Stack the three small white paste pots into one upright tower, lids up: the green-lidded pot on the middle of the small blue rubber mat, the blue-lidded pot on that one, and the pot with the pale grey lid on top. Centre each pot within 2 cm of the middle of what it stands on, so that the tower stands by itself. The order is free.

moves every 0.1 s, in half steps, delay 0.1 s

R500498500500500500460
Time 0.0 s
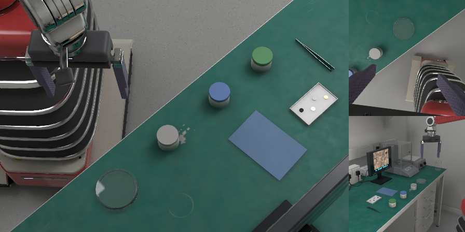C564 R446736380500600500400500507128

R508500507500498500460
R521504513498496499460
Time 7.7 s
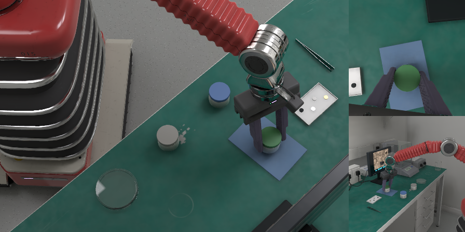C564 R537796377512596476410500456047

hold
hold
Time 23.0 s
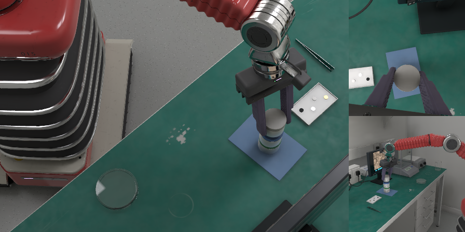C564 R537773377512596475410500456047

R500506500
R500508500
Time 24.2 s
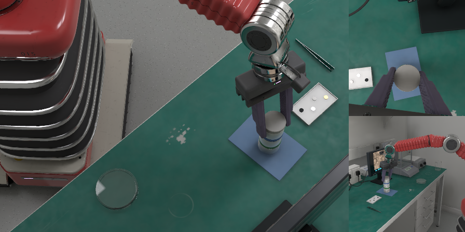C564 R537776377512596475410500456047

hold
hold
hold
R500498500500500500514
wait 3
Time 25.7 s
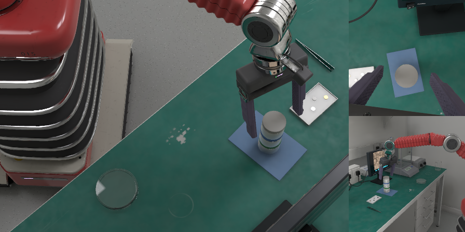C564 R536764377512596475410500456100

R463410526
R449436537
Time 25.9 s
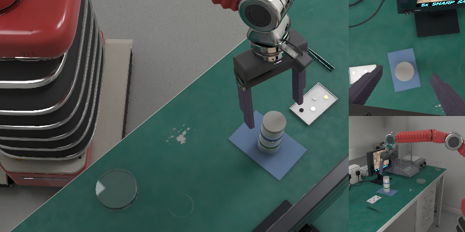C564 R533754379512596475410500456100

R443466541
R452486533
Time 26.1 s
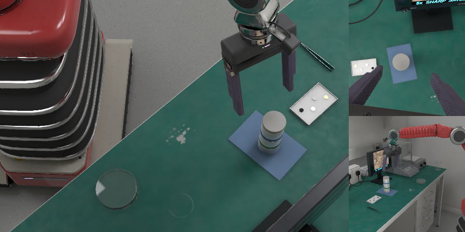C564 R526750384512596475410500456100

R468492524
R484498512
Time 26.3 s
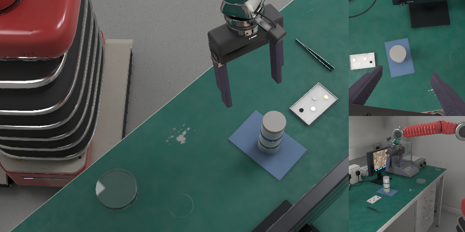C564 R523750386512596475410500456100

R494498505
hold
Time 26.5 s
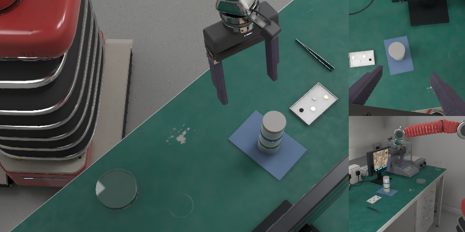C564 R522750387512596475410500456100

hold
hold
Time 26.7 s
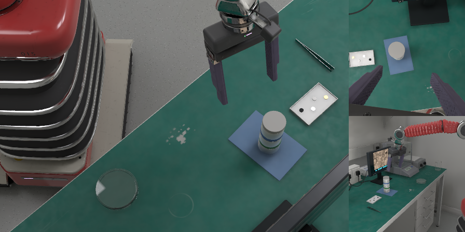C564 R522750387512596475410500456100

hold
hold
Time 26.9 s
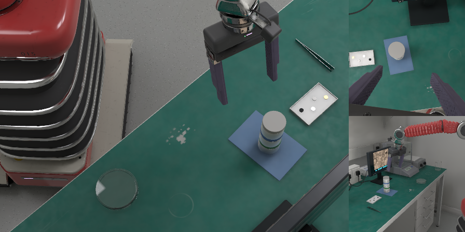C564 R522750387512596475410500456100

hold
hold
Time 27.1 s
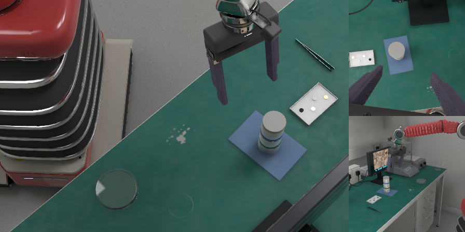C564 R522750387512596475410500456100

hold
hold
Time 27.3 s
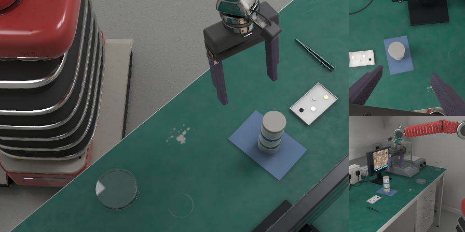C564 R522750387512596475410500456100

done
